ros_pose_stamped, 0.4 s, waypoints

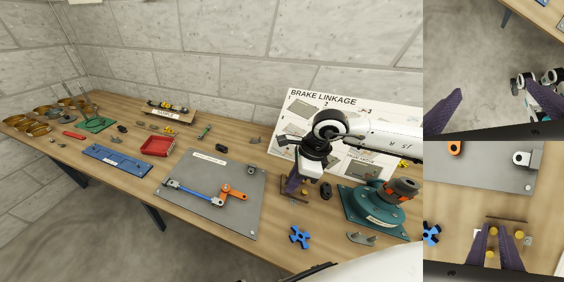R 333 -368 818, 0 0 -100, 76 -65 0, 20. L 340 380 1057, 0 0 -100, 0 -100 0, 128. Base. Camera 151 -25 1262, 73 -22 -65, -29 -96 0
right_pose: {position: {x: 0.3327, y: -0.3682, z: 0.8183}, orientation: {x: 0.907, y: 0.421, z: -0.001, w: 0.000}}
right_gripper: {position: 0.0199}
left_pose: {position: {x: 0.3402, y: 0.3798, z: 1.0566}, orientation: {x: 1.000, y: 0.000, z: 0.000, w: 0.000}}
left_gripper: {position: 0.1280}
base: {forward: 0.0000, left: 0.0000, turn_left: 0.000}

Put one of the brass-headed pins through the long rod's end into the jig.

right_pose: {position: {x: 0.3326, y: -0.3682, z: 0.8343}, orientation: {x: 0.907, y: 0.422, z: -0.001, w: 0.001}}
right_gripper: {position: 0.0002}
base: {forward: 0.0000, left: 0.0000, turn_left: -0.001}
